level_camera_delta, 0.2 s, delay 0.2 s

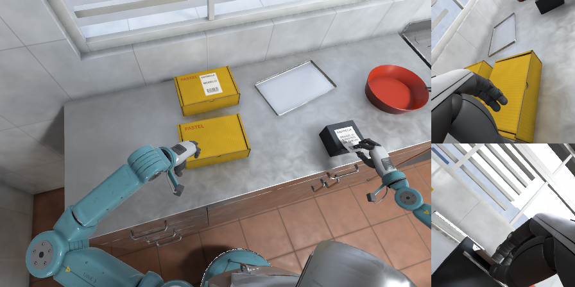R 535 782 372, -17 71 68, -17 -70 69, 0, tips 16 39 123, 22 53 125, 4 54 124. L -80 702 278, 0 100 0, -55 0 -83, 62, tips 15 -8 125, 21 -85 125, 4 -85 125. Base. Camera 1777, 1 89 45, 100 -1 0

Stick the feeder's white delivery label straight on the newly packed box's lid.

R498433499500500500500t501508498i499495498m500497499 L500500499500500500500t500500500i500500500m501500500 B500500500
